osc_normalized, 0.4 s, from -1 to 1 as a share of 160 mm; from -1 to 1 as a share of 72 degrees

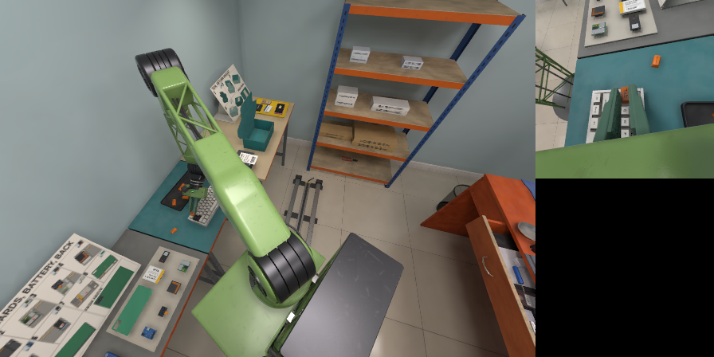R 610 -3 69, -35 69 -64, 88 48 4, 14. Base. Camera -12 136 992, 40 -48 -78, -77 -64 0

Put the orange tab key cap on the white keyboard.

[-0.026, -0.001, -0.096, -0.001, 0.029, -0.104, 0.82, 0.000, 0.000, 0.000]
